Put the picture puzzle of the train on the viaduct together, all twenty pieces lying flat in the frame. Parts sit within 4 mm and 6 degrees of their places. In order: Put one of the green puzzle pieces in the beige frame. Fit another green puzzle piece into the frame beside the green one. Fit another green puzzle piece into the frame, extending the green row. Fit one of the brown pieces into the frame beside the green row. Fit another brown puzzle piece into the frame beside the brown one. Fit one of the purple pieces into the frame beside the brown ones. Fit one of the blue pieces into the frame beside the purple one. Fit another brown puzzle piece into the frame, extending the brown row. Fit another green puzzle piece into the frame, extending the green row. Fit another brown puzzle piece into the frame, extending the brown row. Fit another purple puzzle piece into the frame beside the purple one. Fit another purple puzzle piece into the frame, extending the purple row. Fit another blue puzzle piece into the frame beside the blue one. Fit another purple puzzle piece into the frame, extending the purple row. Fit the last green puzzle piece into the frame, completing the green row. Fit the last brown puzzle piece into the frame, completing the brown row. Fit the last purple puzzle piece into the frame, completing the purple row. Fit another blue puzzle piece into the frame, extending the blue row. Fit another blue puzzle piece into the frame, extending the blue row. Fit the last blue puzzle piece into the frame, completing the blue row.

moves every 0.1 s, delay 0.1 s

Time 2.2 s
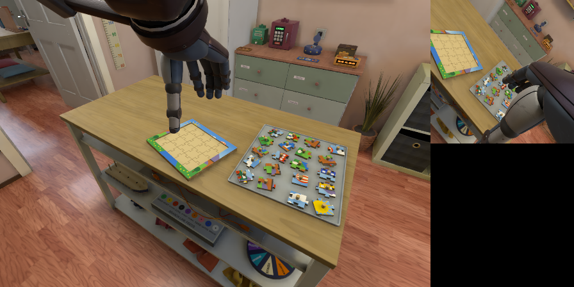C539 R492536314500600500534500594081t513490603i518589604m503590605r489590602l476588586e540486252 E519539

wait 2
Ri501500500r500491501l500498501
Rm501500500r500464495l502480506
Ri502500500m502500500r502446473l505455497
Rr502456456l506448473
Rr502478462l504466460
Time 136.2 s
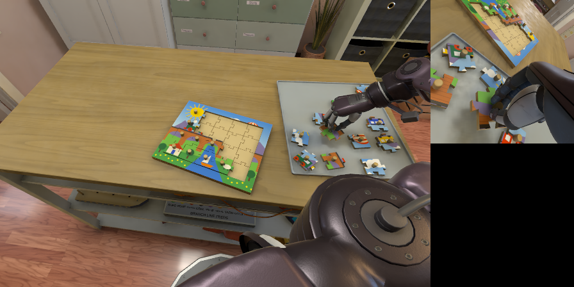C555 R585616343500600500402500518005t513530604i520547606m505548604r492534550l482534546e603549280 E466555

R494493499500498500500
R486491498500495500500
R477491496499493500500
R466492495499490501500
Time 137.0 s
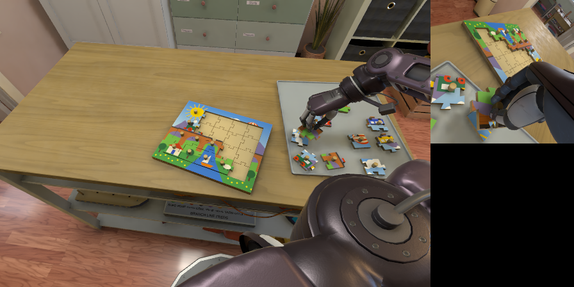C555 R564612340499600499400499496005t513530604i520547606m505548604r492534550l482534546e602548282 E466555

R443500491498484501500
R443500491499484501500
R443500491499484501500
R443500491498484501500
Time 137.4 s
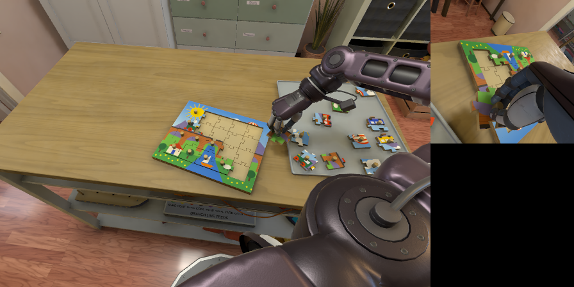C555 R542612336499600496403498474005t513530604i520547606m505548604r492534550l482534546e598549292 E466555

R444500491498484500500
R447502491498485500500
R453504492499487501500
R462507494499490501500
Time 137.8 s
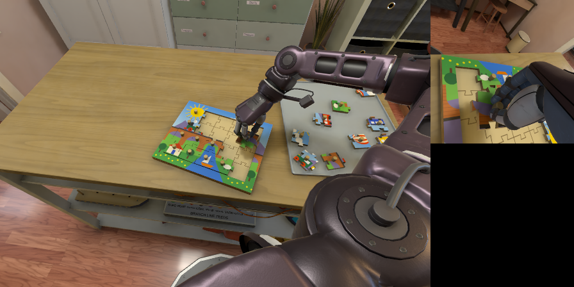C555 R520613333500600493411497454005t513530604i520547606m505548604r492534550l482534546e589552306 E466555

R471508495499492500500
R482509497500494500500
R491508498500496500500
hold
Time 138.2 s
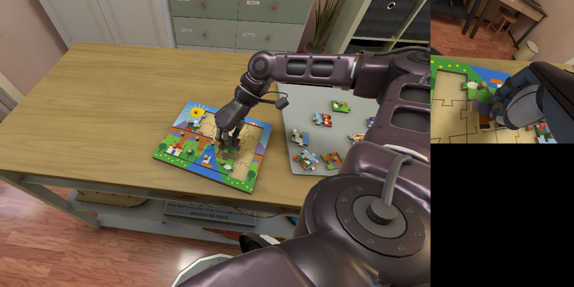C555 R510616332501600492417496445005t513530604i520547606m505548604r492534550l482534546e580555315 E466555

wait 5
R500500499
hold
hold
hold
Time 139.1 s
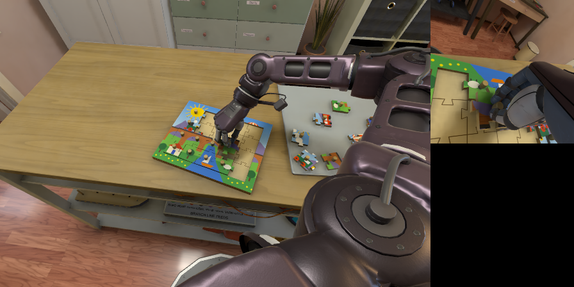C555 R510617332500600492417496444005t513530604i520547606m505548604r492534550l482534546e579555315 E466555

R500504499501500501500
R500508499501501501500
R500511499
R500511499
R500509499
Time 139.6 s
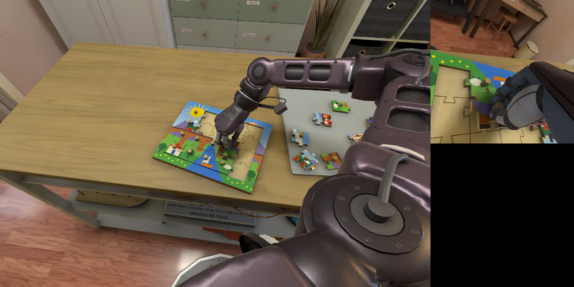C555 R510620332499600493417496445005t513530604i520547606m505548604r492534550l482534546e579556315 E466555

R499506500e498498502
R499505500
R499504499
R500505498
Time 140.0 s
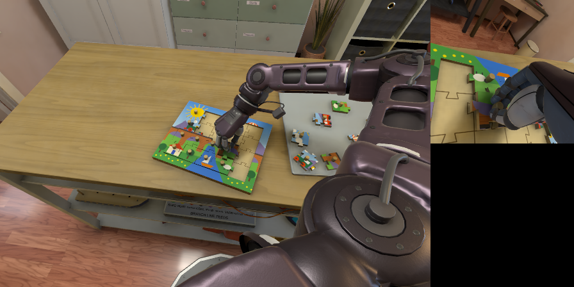C555 R510623332499600493417496445005t513530604i520547606m505548604r492534550l482534546e579556316 E466555

R499504499
R499503499500501500500
Rt501504499m500497499r499501499l500500499
hold
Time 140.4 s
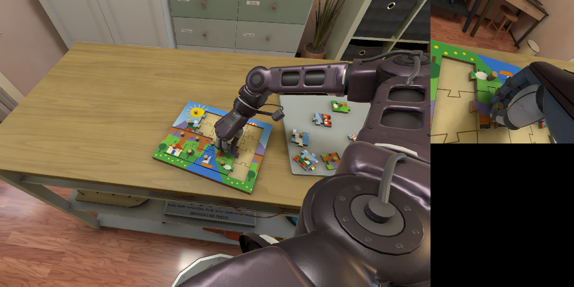C555 R510625332499600493416496446005t513530604i520547606m505548604r492534550l482534546e578557316 E466555

hold
R500500499t501502499i500498499m500499499
R500499499t500501500i500501500m500501500r501499501l500500501
R500498499t500498500i500503500m500503500
R499496500t500496500i500504500m500505500
R499493500t500489500i501514500m500511500r500500501l500500501
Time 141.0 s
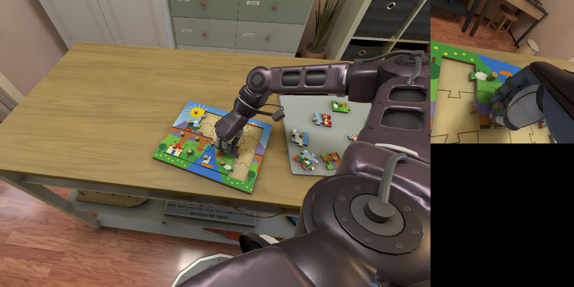C555 R510624331499600493416496446008t512528604i520548606m505549604r492534550l482534546e579556316 E466555

R499490499i500513500m500510501r500500502l500500501
R501486499501503500500i500509500l500500501
R504482499501507500500l500500501
R511481498501512500500m500501500r499500503l501499503
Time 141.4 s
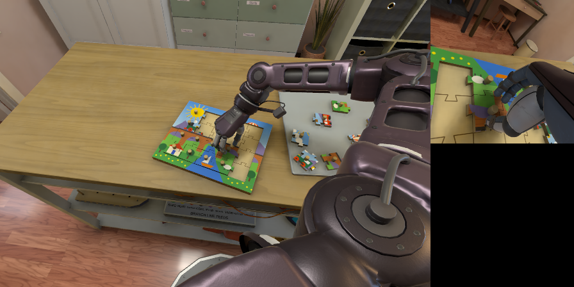C555 R510620332499600494415496448029t512519604i520561606m505559605r492534552l482534547e581555314 E466555

R518482496501516500500m500501500
R525486495501519500500l500500501
R530490495500520499500r500500501l500500501
R533494495500521499500
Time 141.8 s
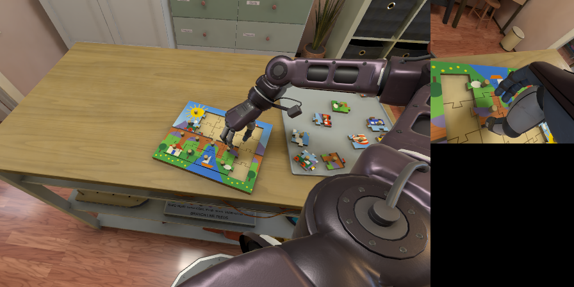C555 R518613330498600495405497469030t512518604i520561606m505560605r491534555l482533549e592551302 E466555

R533496495501521499500e525493461
R533498495501521499500e524495460
R533499495501521499500
R533499495501521500500
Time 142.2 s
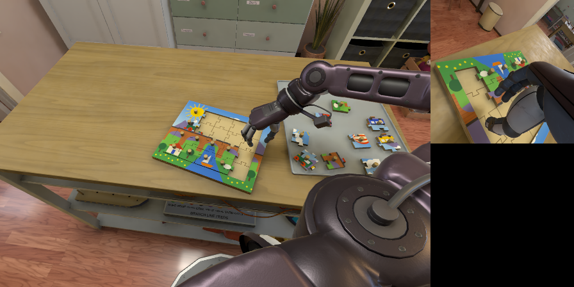C555 R530612329498600497400498494030t512518604i520561606m505560605r492534555l482533550e599549290 E466555

R533500495501521499500
R533501495501521499500
R532501495500520499500
R533502496500521499500
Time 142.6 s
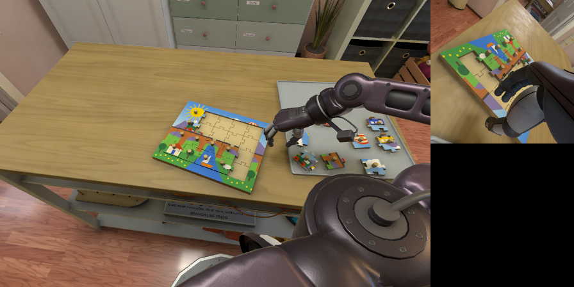C555 R544612327498600499403498524031t512518604i520561606m505560605r492534555l482533550e604546274 E466555

R532503496500521499500
R530506496501520498500
R527507496501518498500
R520509498500515499500
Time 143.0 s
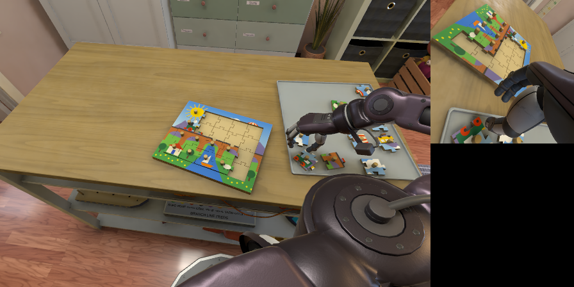C555 R557613325499600499414499551031t512518604i520561606m505560605r492534555l482533550e606542262 E466555

R514511498500512499500
R507510500500508499500
R502507500500505499500
R499503500500502500500
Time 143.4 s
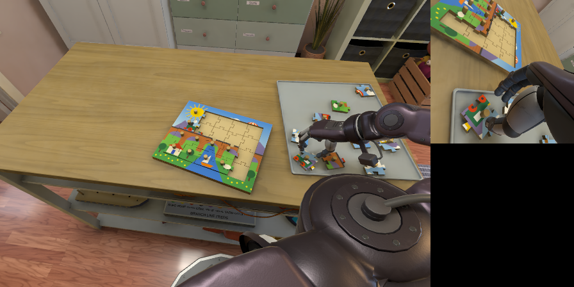C555 R564618324500600500424500565031t512518604i520561606m505560605r492534555l482533550e606540259 E466555

hold
hold
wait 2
R498500501
hold
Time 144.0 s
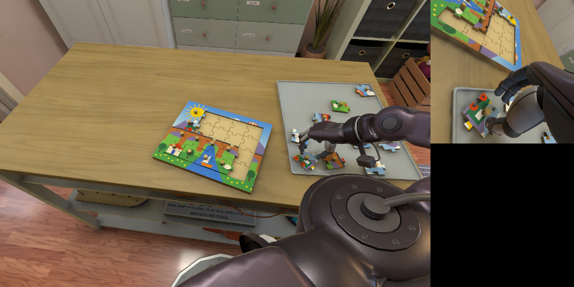C555 R564618324500600500425500566031t512518604i520561606m505560605r492534555l482533550e606540259 E466555

hold
hold
R498505500t500504500i500494500m500495500
R498511500
R499514501t500504500i500494500m500495500
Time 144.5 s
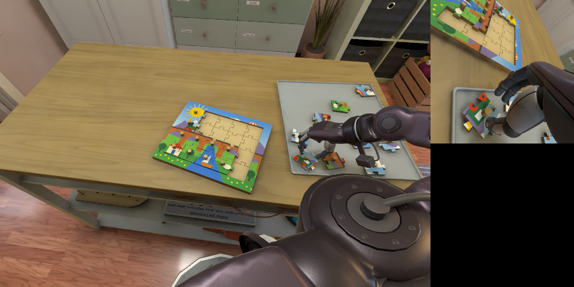C555 R564619324500600500425500566029t512518604i520560606m505560605r492534555l482533550e606540259 E466555

R499515500t500504500i500494500m500495500
R499513500i500494500m500495500
R499509500t500504500i500494500m500495500
Rt500504500i500495500m500495500
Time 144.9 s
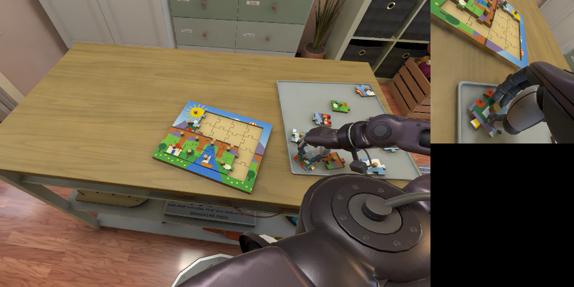C555 R564625324500600500425500566017t513523604i520552606m505553605r492534555l482533550e606542262 E466555

R498501500t500504500m500496500
Rt500504501
Rt500502500
Rt500504499i499496499m500498499
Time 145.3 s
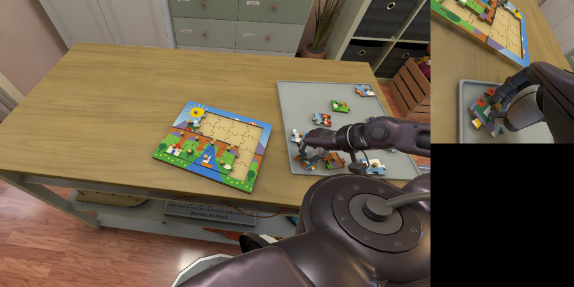C555 R564626325500600500425500566008t513527605i520547606m505548605r492534555l482533550e606543263 E466555

R498500500t501505498m500498499r500500498l500500498
R498497500t501506498i499495498m500496498l501500498
R499493500t501505499i499495499m500497500r500500498
R499486500t500504499i499496499r500500498l501500498
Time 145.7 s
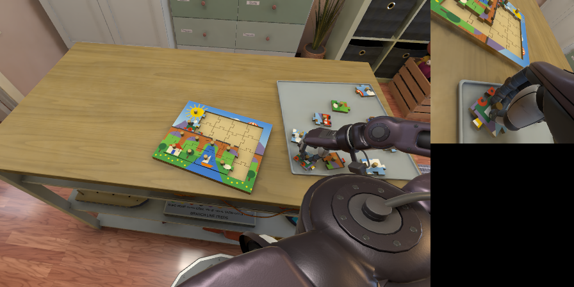C555 R564625324500600500425500566005t513529604i520546605m505546605r492534553l482533548e606542262 E466555

R499481500m500499500r500500498
R499480500
R498484500t501504499m500499499r500501499l500501499
R498491500
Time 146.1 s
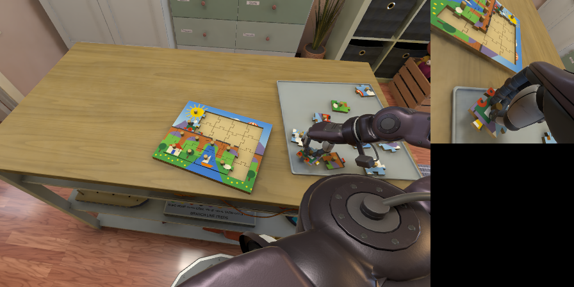C555 R564617324500600500425500566005t512528604i520545606m505546605r492534551l482533546e606539259 E466555

hold
R499499500
hold
hold
R497497501500499500500
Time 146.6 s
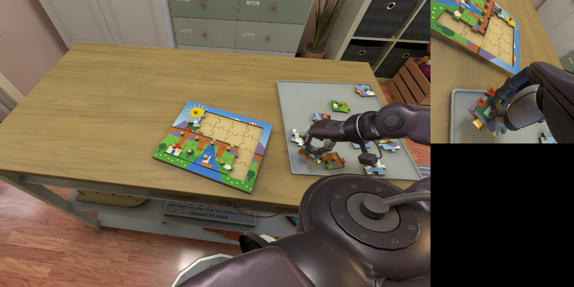C555 R564616324500600500425500566005t512528604i520545606m505546605r492535551l482534546e606539258 E466555

R494494502500498500500
R486491505500497500500e500502506
R478491508500495500500
R467492512500493500500
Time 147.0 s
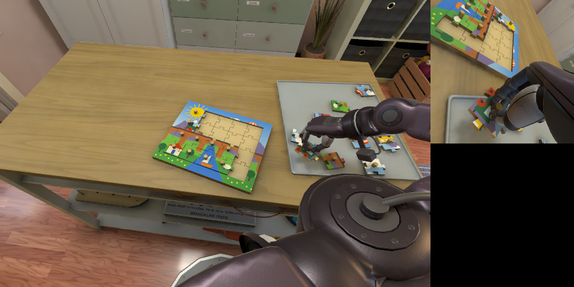C555 R561614326500600500423500564005t512528604i520545606m505546605r492535551l482534546e606539259 E466555

R459494515500492500500
R451497518500490501500
R446499520500489501500
R444499521500489501500
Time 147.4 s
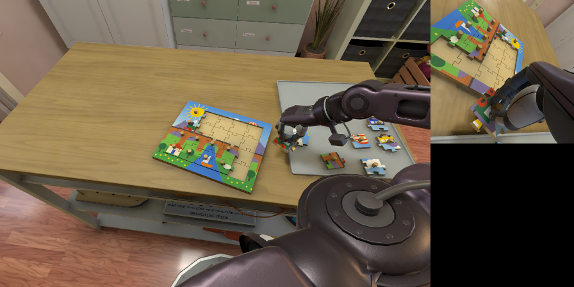C555 R545612332499600500416499553005t512528604i520545606m505546605r492535551l482534546e604540273 E466555

R444499520500489500500
R444499520500488501500
R444500520500488501500
R445500520500489501500
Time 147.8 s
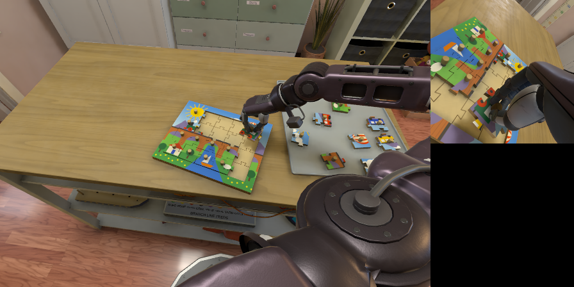C555 R522612341498600499408499539005t512528604i520545606m505546605r492535551l482534546e597547294 E466555

R446500520500489500500
R450502519500490500500
R454504516500491501500m500498499
R463506513500492501500e469508525
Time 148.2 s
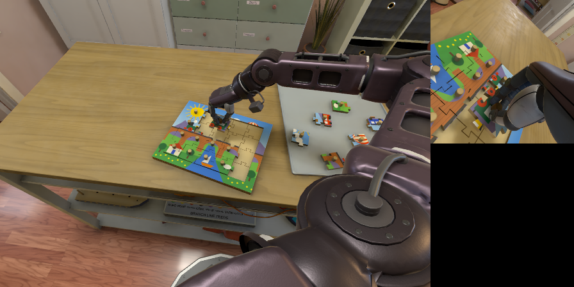C555 R502613349498600498403499525005t512528604i520545606m505546605r492535551l482534546e583555312 E466555

R472508509501494501500e475506518
R483508506501496500500
R492508502t501505499r500500499
R498505500500499500500t501504499
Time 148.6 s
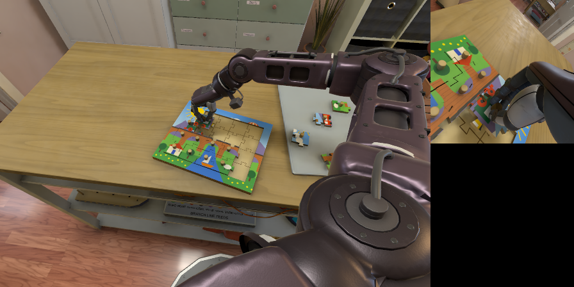C555 R492616353498600497401498517005t512528604i520545606m505545605r492535551l482534546e573558320 E466555

hold
Ri500497499
hold
hold
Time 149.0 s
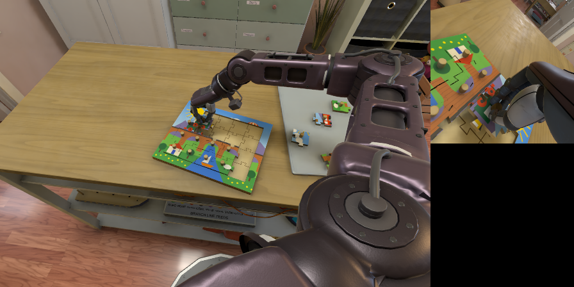C555 R492617353498600497401498517005t512528605i520545606m505545605r492535550l482534546e572559320 E466555

Ri499498499
Rr500500501
R500499498t501503499
Rt501504499i499497499
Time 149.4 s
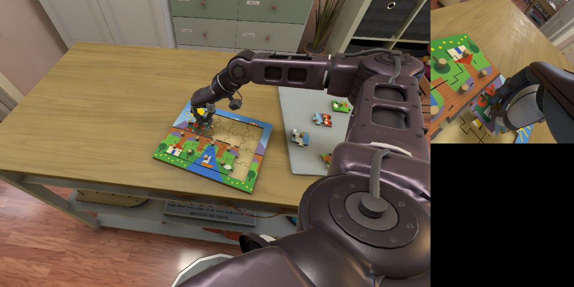C555 R492617353498600497401498517005t513528604i520545606m505545605r492535551l482534546e572559320 E466555

hold
R500499499
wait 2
R499504499500498499500
R499508499500497499500
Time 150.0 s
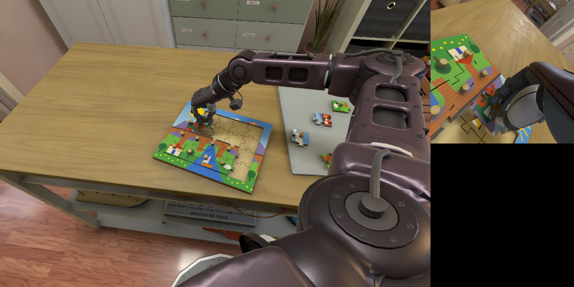C555 R492617353498600497401498517005t513528604i520545606m505545605r492535551l482534546e572559320 E466555

R499511499500497499500
R500510500500499499500
R500509499
R499506499
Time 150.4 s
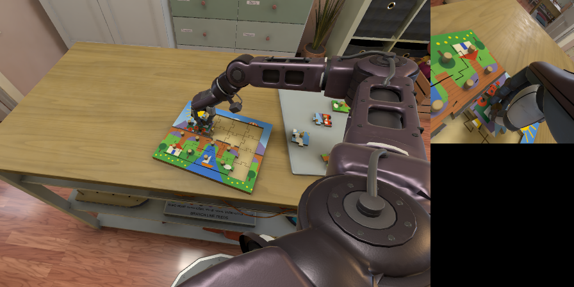C555 R492621353499600497401500514005t513528604i520545606m505545605r492535551l482534546e571561321 E466555

R499505499
R499504499
R499505499500501500500
R499504499500502500500
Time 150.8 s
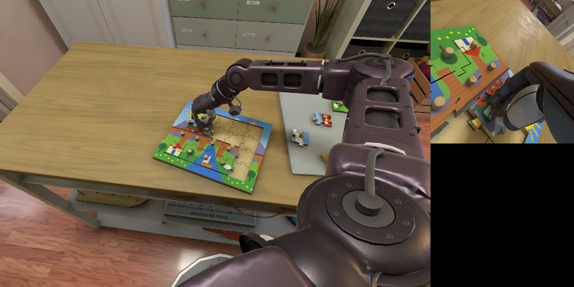C555 R492623353499600497401500514005t513528604i520545606m505545605r492535551l482534546e570561321 E466555

R499503499
hold
hold
hold
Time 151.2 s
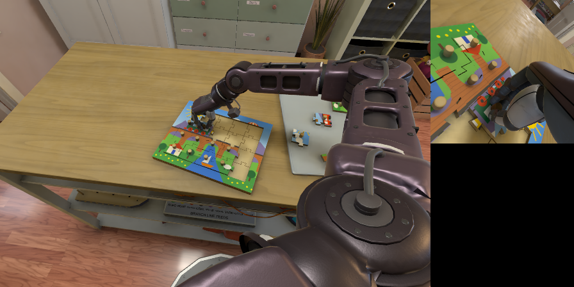C555 R492624353499600497401500515005t513528604i520545606m505545605r492535551l482534546e570562321 E466555

R500499499t500502500i500499500m500499500
R500498499t500499500i500499500m500499500
R500497499t500498500i500502500m500502500
R499496499t500496500i500504500m500505500
R499493499t500490500i500515500m500512500r500500501l500500501
R500490499500501500500i499514500m500514500r500500502l500499502
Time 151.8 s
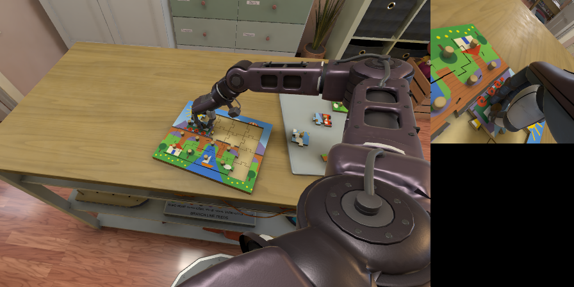C555 R492623353499600497401500515011t513525605i520548606m506548605r492535551l482534546e570561321 E466555

R503483499500504500500t500495499r500499503l500499502
R509477498500507500500l500499502
R522477497500511500500t500501500r500500502
R536482495500516500500l500500501
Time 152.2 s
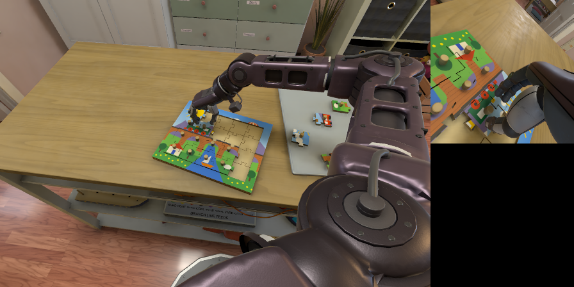C555 R493617352499600497402500520030t513518604i519561606m506560605r492534554l482533548e573559319 E466555

R547488494501519500500r500500501l500500501
R552493494501520500500
R555497494500521500500
R555499494500521499500
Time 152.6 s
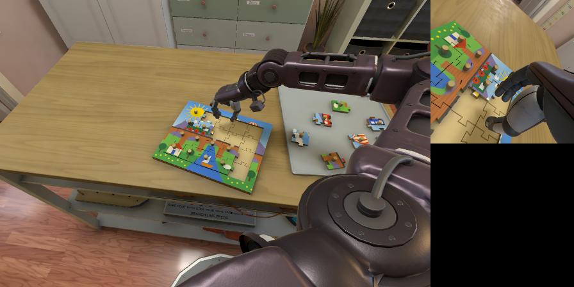C555 R511612351498600498410499544030t513518605i519561606m506561605r492534555l482533549e587553308 E466555

R555500494500521499500
R554500494500521499500e523485461
R554500494500521500500e520487460
R555500494500521500500e517488460
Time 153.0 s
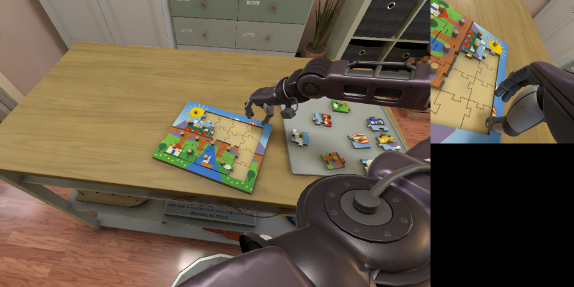C555 R533612348498600499427500568030t513518605i519561606m506561605r492534555l482533550e598546292 E466555

R555500494500521499500
R555500494500521499500
R554500495500521499500
R555500495500521499500
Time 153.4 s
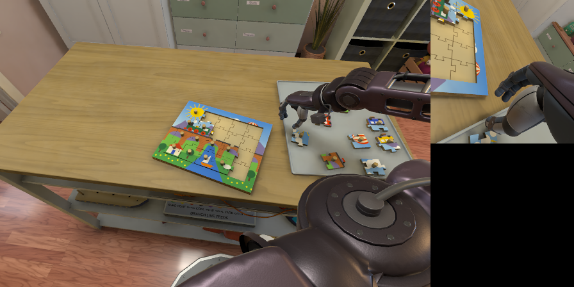C555 R558612345498600500453499588030t513518605i519561606m506561605r492534555l482533550e604540273 E466555

R555500495500521499500e504495474
R555500494499521499500e503496476
R554499495500521499500e502498479
R555499495500521499500e501497483
